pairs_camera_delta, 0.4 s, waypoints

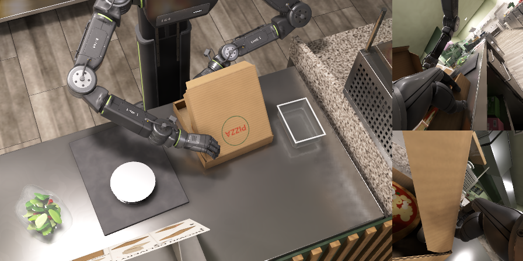R 55 68 1895, 50 51 70, 86 -18 -48, 10, tips 10 29 104, 18 52 106, 4 52 105, -10 52 103, -23 54 92. L -11 -132 2085, -38 77 51, 56 -25 79, 13, tips 13 -21 105, 13 -56 105, 6 -37 63, -9 -34 55, -18 -33 50. Base. Camera 1736, 2 -53 -85

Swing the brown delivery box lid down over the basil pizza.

R: position x=-1 y=-5 z=+3 rotation rx=+0.2 ry=+0.1 rz=+0.0 grip=+5 thumb thumb_x=+7 thumb_y=-5 thumb_z=+1 index index_x=+0 index_y=+0 index_z=-1 middle middle_x=+0 middle_y=+0 middle_z=+0 little little_x=+0 little_y=+0 little_z=+0 | L: position x=+1 y=+2 z=-1 rotation rx=-0.2 ry=-0.6 rz=-0.2 grip=+4 thumb thumb_x=+0 thumb_y=+1 thumb_z=+0 index index_x=-3 index_y=-9 index_z=+1 ring ring_x=+1 ring_y=+1 ring_z=+1 little little_x=+1 little_y=+0 little_z=-1 | base forward=+0 left=+0 turn_left=+0.0
